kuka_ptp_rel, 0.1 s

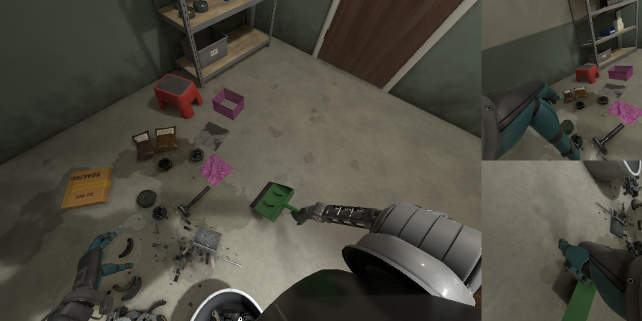R joints -34 44 -27 79 40 -12 -88, 126 -425 135, 34 -47 -82, 0 87 -50, 0, tips 56 100 78, 23 47 58, 5 49 63, -12 45 71. L joints -22 92 -13 134 7 -28 94, 433 280 556, 21 -29 -94, -97 5 -23, 96, tips 15 12 123, 21 -106 124, 4 -106 125, -13 -107 122. Torso joints 10. Base. Head -38 63. Camera 210 -39 1154, 36 -28 -89, -62 -79 0

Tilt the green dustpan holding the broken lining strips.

R: PTP_REL {A1 -3.37, A2 3.14, A3 2.40, A4 5.12, A5 -0.59, A6 -1.03, A7 0.80}
L: PTP_REL {A1 -0.17, A2 -0.27, A3 0.24, A4 -0.02, A5 0.26, A6 -0.07, A7 -0.45}
